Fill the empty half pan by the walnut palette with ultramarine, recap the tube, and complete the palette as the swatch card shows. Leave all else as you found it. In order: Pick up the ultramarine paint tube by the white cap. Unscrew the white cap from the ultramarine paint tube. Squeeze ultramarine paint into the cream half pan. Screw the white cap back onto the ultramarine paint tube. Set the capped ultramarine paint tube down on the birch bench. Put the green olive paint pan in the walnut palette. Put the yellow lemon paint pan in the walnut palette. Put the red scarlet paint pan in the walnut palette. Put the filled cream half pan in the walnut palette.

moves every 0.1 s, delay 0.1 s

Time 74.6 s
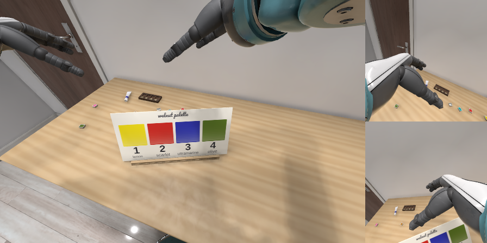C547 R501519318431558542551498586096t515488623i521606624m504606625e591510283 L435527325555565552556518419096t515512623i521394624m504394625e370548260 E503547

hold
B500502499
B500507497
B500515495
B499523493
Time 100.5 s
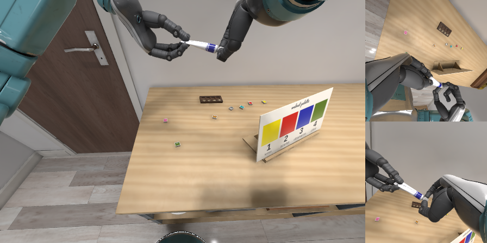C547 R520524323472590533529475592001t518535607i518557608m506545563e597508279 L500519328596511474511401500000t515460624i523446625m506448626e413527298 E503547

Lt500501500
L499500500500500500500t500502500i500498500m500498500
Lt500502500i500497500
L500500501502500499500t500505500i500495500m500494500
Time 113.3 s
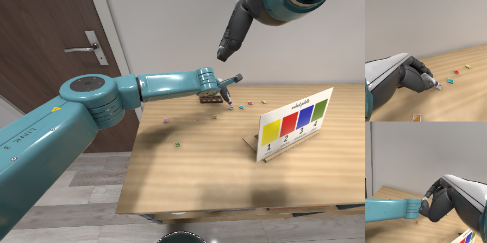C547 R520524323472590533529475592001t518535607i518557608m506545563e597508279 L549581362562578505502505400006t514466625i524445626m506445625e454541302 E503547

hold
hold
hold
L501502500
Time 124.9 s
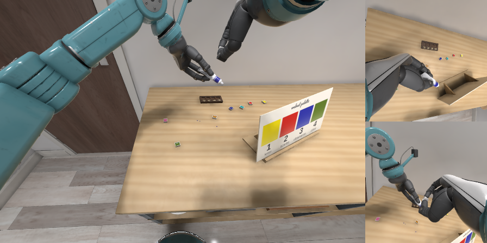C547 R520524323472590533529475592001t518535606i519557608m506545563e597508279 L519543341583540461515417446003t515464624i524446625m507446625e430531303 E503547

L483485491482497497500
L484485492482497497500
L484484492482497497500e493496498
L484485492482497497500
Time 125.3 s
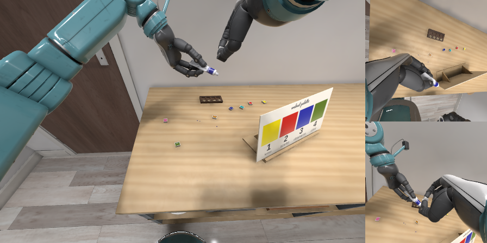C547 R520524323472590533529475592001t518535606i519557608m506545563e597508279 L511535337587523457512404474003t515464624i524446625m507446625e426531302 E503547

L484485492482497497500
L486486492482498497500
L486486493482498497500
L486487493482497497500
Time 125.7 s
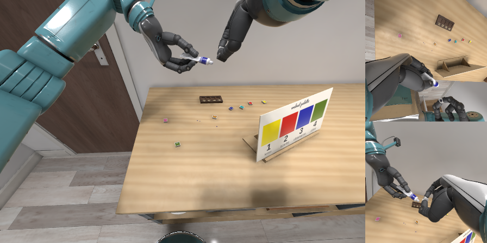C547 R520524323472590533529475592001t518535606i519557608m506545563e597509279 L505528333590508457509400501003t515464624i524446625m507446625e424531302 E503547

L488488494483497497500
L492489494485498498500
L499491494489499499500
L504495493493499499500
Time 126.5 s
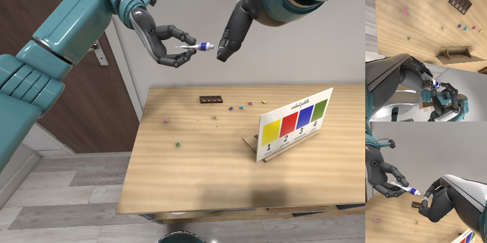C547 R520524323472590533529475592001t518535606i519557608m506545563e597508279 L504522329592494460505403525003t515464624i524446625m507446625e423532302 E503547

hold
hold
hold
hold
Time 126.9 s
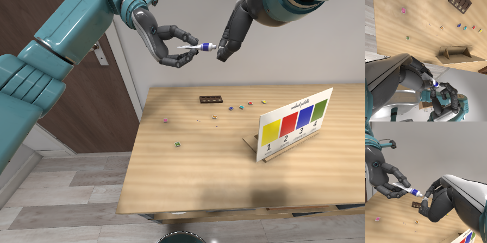C547 R520524323472590533529475592001t518535606i519557608m506545563e597508279 L505522329592494460505403525003t515464624i524446625m507446625e423532302 E503547

hold
hold
hold
L502500499500501501500
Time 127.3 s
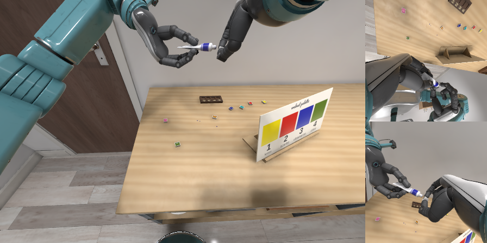C547 R520524323472590533529475592001t518535606i519557608m506545563e597508279 L505522329592494460505403525003t515464624i524446625m507446625e423533302 E503547

L504501498500502501500
L504501498
L502501499
L501500500
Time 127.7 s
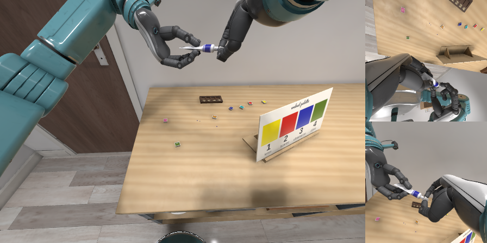C547 R520524323472590533529475592001t518535606i519557608m506545563e597508279 L506523328591495459506403525003t515464624i524446625m507446625e425532302 E503547

L501500500
L502501500
hold
L501501500
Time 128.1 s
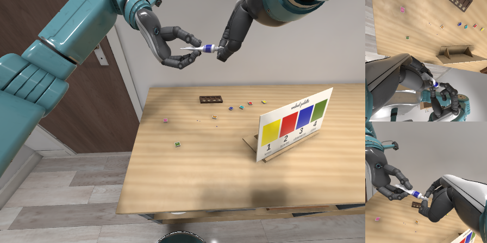C547 R521524323472590533529475592001t518535606i519557608m506545563e597509279 L507523328591495459506403525003t515464624i524446625m507446625e425532302 E503547

L501501500
hold
L501501500
L501502501
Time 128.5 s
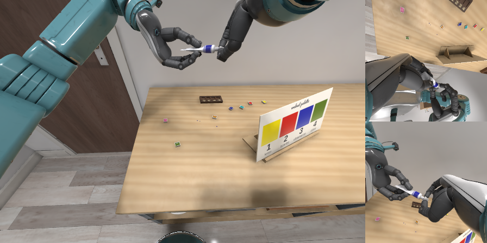C547 R521524323472590533529475592001t518535606i519557608m506545563e597509279 L507523328591495459506403525003t515464624i524446625m507446625e425533302 E503547

hold
hold
L501500499
hold
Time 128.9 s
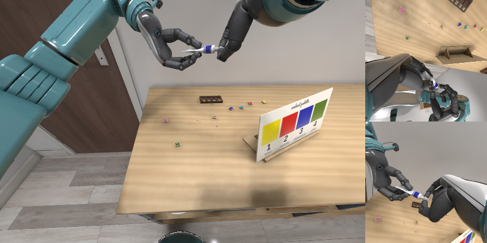C547 R521524323472590533529475592001t518535606i519557608m506545563e597509279 L507524328591495459506403525003t515464624i524446625m507446625e425533302 E503547

hold
hold
hold
hold
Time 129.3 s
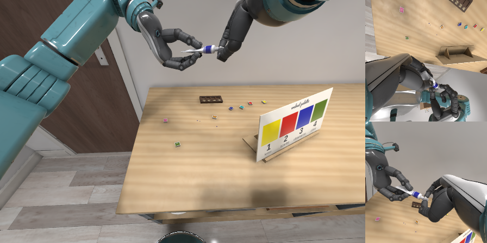C547 R521524323472590533529475592001t518535606i519557608m506545563e597509279 L507524328591495459506403525003t515464624i524446625m507446625e425533302 E503547

hold
hold
L500499500501500501500
L499499500501499502500
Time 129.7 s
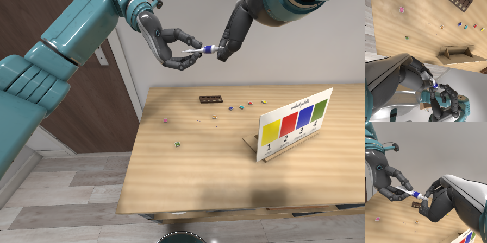C547 R521524323472590533529475592001t518535606i519557608m506545563e597509279 L507524328591495459506403525003t515464624i524446625m507446625e425533302 E503547

L497497499502497504500
L496496499503496507500
L497495499503496507500
L498496499503496505500
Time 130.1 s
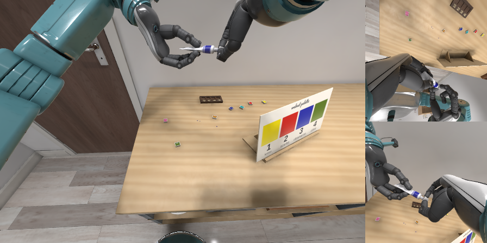C547 R520524323472590533529475592001t518535606i519557608m506545563e597509279 L506523328593504463513403521003t515464624i524446625m507446625e424529302 E503547

L499498500502498503500
hold
hold
hold
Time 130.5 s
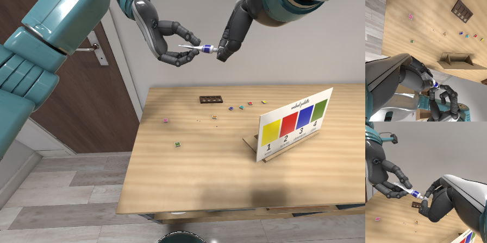C547 R520524323472590533529475592001t518535606i519557608m506545563e597509279 L506522328593508465515403520003t515464624i524446625m507446625e423528302 E503547

hold
hold
hold
hold
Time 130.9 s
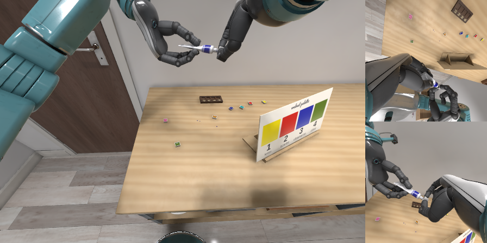C547 R520524323472590533529475592001t518535606i519557608m506545563e597508279 L506522328593507465515403520003t515464624i524446625m507446625e423528302 E503547

hold
hold
hold
L500501499499500497500
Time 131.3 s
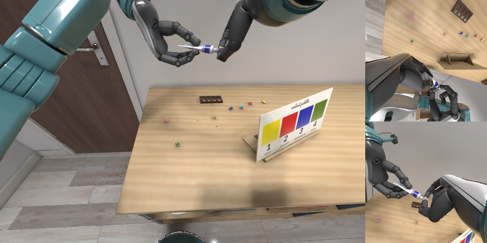C547 R520524323472590533529475592001t518535606i519557608m506545563e597508279 L506522328593507465515403520003t515464624i524446625m507446625e423528302 E503547

L500501499497500495500
L500501500498500496500
L501499500
hold
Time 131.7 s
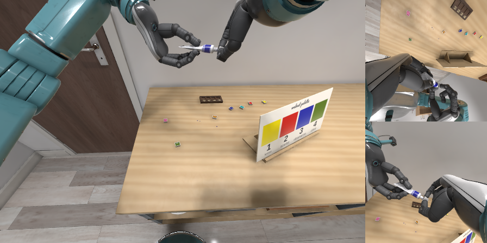C547 R520524323472590533529475592001t518535606i519557608m506545563e597508279 L506522328594502465510403522003t515464624i524446625m507446625e422530302 E503547

hold
L501501500
Le499497500
hold
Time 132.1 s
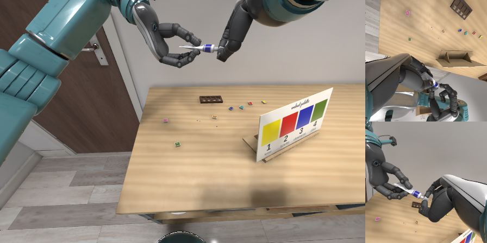C547 R520524323472590533529475592001t518535606i519557608m506545563e597508279 L506522328594502465510403522003t515464624i524446625m507446625e422530302 E503547

hold
L500501501
hold
hold
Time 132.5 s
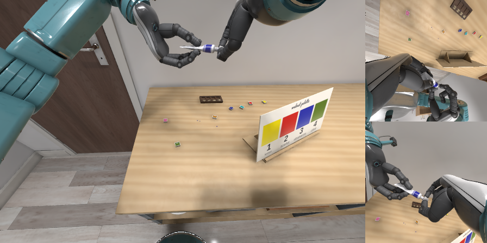C547 R520524323472590533529475592001t518535606i519557608m506545563e597508279 L506523328594502465510403522003t515464624i524446625m507446625e422530302 E503547

hold
L501500499
hold
L502500499
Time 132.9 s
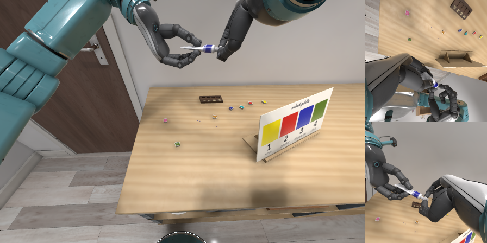C547 R520524323472590533529475592001t518535606i519557608m506545563e597508279 L507523328594502465510403522003t515464624i524446625m507446625e422530302 E503547

hold
hold
hold
hold
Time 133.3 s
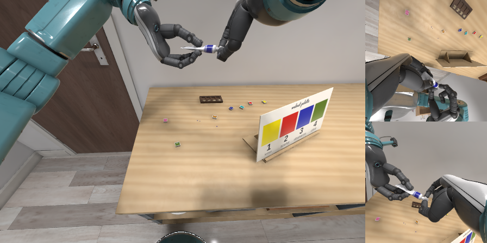C547 R520524323472590533529475592001t518535606i519557608m506545563e597508279 L507523327594502465510403522003t515464624i524446625m507446625e422530302 E503547

hold
hold
hold
hold
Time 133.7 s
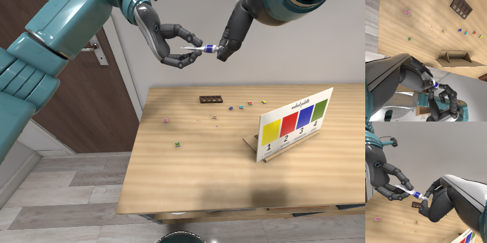C547 R520524323472590533529475592001t518535606i519557608m506545563e597508279 L507523327594502465510403522003t515464624i524446625m507446625e422530302 E503547

L500498499500499502500
L500496498501497503500
L500494497502496504500
L500494497502496505500
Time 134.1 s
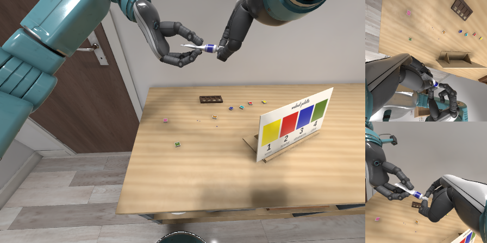C547 R520524323472590533529475592001t518535606i519557609m506545563e597508279 L507522327594505467513403521003t515464624i524446625m507446625e422528301 E503547

L500495497502496505500
L501495498502497504500
L501497498502498503500
L502498498501498502500
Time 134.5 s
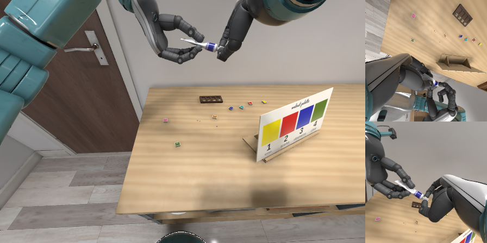C547 R520524323472590533529475592001t518535606i519557609m506545563e597508279 L507520326595513473518404519003t515464624i524446625m507446625e421524300 E503547

hold
L502499500503500499500
L502500500521503494500
L501500500539506489500
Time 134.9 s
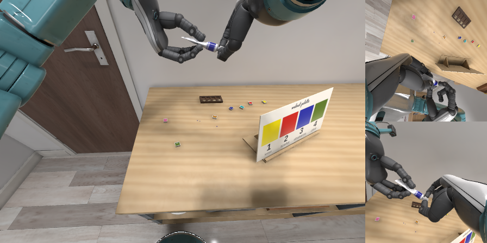C547 R521524323472590533529475592001t518535606i519557609m506545563e597508279 L508519326596513474516401507003t515464624i524446625m507446625e419525300 E503547

L500500500549507487500
L500500500551507487500e467518489
L500500500550507486500
L500500499550507486500
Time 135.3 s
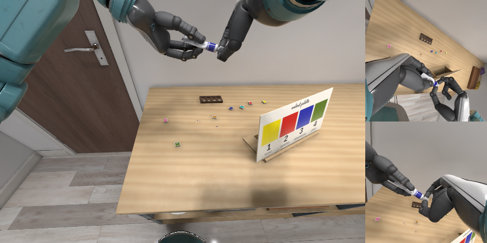C547 R521524323472590533529475592001t518535606i519557609m506545563e597509279 L508520326595514474494421438003t515464624i524446625m507447625e405533296 E503547

L500500500550507486500
L500499500550507486500
L501500500550507486500e486534489
L500500500548507487500
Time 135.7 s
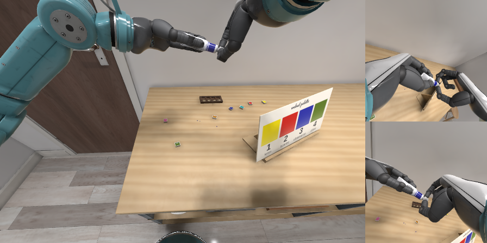C547 R520524323472590533529475592001t518535606i519557609m506545563e597509279 L508519326595514474476486404003t516464624i524446625m507447625e398547291 E503547

L500501500539505489500
L501500500529504491500e498514495
L501501500524504493500
L500501501524504493500
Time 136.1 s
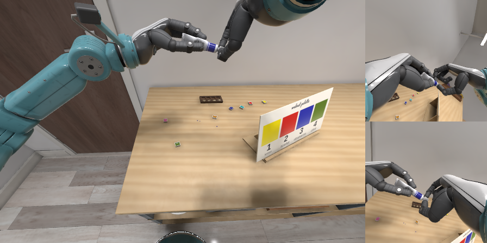C547 R520524323472590533529475592001t517535606i519557609m506545563e597509279 L508519325595514474471532410003t516464624i524446625m507447625e396554289 E503547

L501501502525503493500
L501500501526503493500
L501500500527504493500
L500501500529504492500
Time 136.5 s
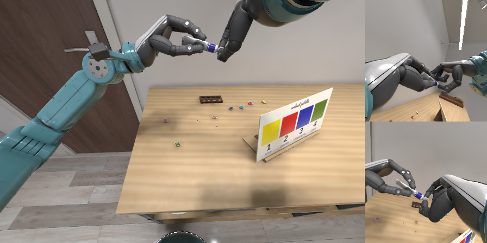C547 R521524323472590533529475592001t517535606i519557609m506545563e597509279 L508519326596514474472568433003t516464624i524446625m507447625e408572289 E503547

L500501500535505491500
L501501500542506489500
L501501500547507488500e556504509
L501501500548507487500
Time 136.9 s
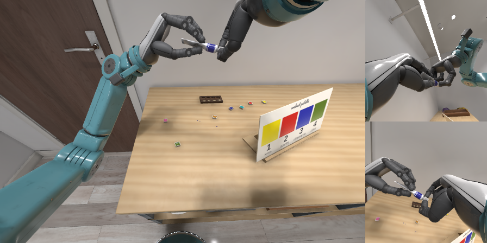C547 R520524323472590533529475592001t517535606i519557609m506545563e597508279 L508520326596513474480595475003t516464624i524446625m507447625e427583288 E503547

L499499500534505491500
L498499500515502497500
L498499501504500500500
L499500501
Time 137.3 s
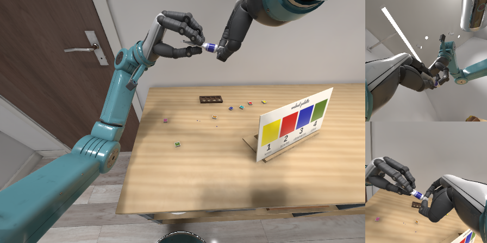C547 R520524323472590533529475592001t518535606i519557609m506545563e597508279 L507519326596513474491599514003t516464624i524446625m507447625e439579292 E503547

hold
hold
hold
hold
